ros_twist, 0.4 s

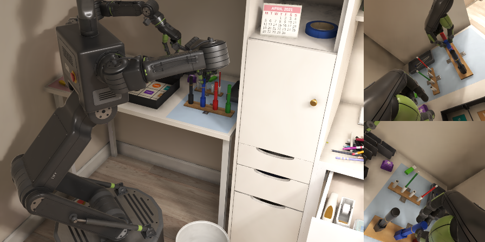R 492 -33 141, 0 0 -100, 88 47 0, 9, tips 15 35 124, 24 58 126, 6 59 125, -10 40 65, -21 39 58. L 454 184 194, -1 -1 -100, -71 70 0, 8, tips 15 -30 124, 15 -63 125, 7 -43 74, -9 -40 66, -21 -39 59. Base. Camera -402 -1419 1006, 41 73 -55, 87 -49 0

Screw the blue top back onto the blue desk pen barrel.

right_twist: {linear: {x: -0.001, y: 0.001, z: -0.001}, angular: {x: 0.00, y: 0.01, z: -1.59}}
right_gripper: {position: 0.000}
right_thumb: {thumb_x: 0.003, thumb_y: 0.014, thumb_z: -0.004}
right_index: {index_x: -0.002, index_y: -0.007, index_z: -0.002}
right_middle: {middle_x: -0.002, middle_y: -0.007, middle_z: -0.003}
right_ring: {ring_x: 0.000, ring_y: 0.000, ring_z: -0.009}
right_little: {little_x: 0.001, little_y: 0.000, little_z: -0.006}
left_twist: {linear: {x: 0.000, y: -0.001, z: 0.000}, angular: {x: 0.00, y: 0.00, z: 0.00}}
left_gripper: {position: 0.007}
left_thumb: {thumb_x: 0.000, thumb_y: 0.000, thumb_z: 0.000}
left_index: {index_x: 0.000, index_y: 0.000, index_z: 0.000}
left_middle: {middle_x: 0.000, middle_y: 0.000, middle_z: 0.000}
left_ring: {ring_x: 0.000, ring_y: 0.000, ring_z: 0.000}
left_little: {little_x: 0.000, little_y: 0.000, little_z: 0.000}
cmd_vel: {linear: {x: 0.000, y: 0.000}, angular: {z: 0.000}}
